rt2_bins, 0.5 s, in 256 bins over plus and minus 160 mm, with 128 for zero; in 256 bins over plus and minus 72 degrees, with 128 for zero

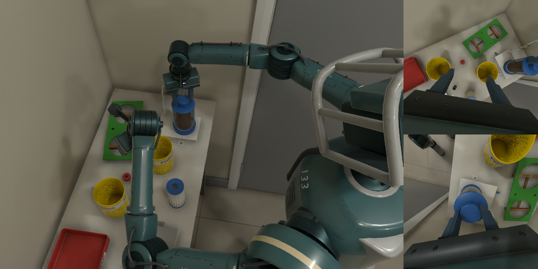R 615 -131 178, -2 0 -100, 58 82 -1, 43. L 570 131 264, 42 -8 -91, -18 -98 0, 74. Base. Camera 89 439 1106, 34 -44 -83, -78 -62 1

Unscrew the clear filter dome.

0 128 128 128 129 128 232 178 128 128 128 128 128 128 83 128 128 128
